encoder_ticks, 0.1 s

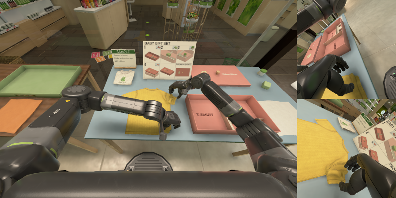R joints 42 40 -43 92 61 -63 -10, 522 -186 69, 0 0 -100, 73 68 0, 45, tips 15 17 124, 21 77 126, 4 77 125, -12 78 121, -28 79 109. L joints 70 14 -98 112 50 -52 27, 284 -122 66, 0 1 -100, -18 98 1, 46, tips 15 -16 124, 21 -77 125, 4 -77 125, -13 -78 121, -27 -80 109. Torso joints 329. Base. Head 0 52. Camera 75 -1 614, 60 0 -80, 0 -100 0
2523,2500,1561,3097,2737,1328,1934,45,15,17,124,21,77,126,4,77,125,-12,78,121,-28,79,109,2842,2203,932,3319,2620,1452,2352,46,15,-16,124,21,-77,125,4,-77,125,-13,-78,121,-27,-80,109,329,0,0,2048,2047,2640

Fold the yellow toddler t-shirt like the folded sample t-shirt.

2534,2496,1557,3066,2794,1326,1839,45,15,17,124,21,77,126,4,77,125,-12,78,121,-28,79,109,2868,2201,911,3297,2693,1500,2263,46,15,-16,124,21,-77,125,4,-77,125,-13,-78,121,-27,-80,109,329,0,0,2048,2047,2640
